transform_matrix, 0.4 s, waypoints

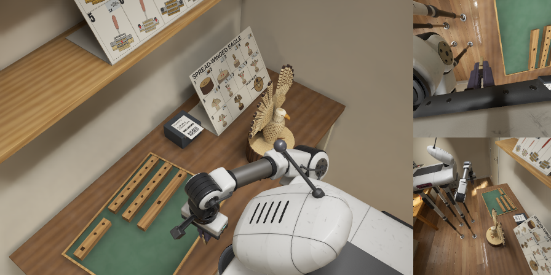R 382 -27 1207, 0 -1 -100, 100 4 -1, 6. Base. Camera 82 350 2209, 39 -50 -78, -80 -60 -1
matrix: -0.044 0.999 -0.005 0.382 0.999 0.044 -0.015 -0.027 -0.014 -0.005 -1.000 1.207; gripper: 0.006
base: 0.000 0.000 0.000

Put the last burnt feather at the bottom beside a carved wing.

matrix: -0.044 0.999 -0.005 0.383 0.999 0.044 -0.014 -0.027 -0.014 -0.005 -1.000 1.207; gripper: 0.000
base: 0.000 -0.031 0.000
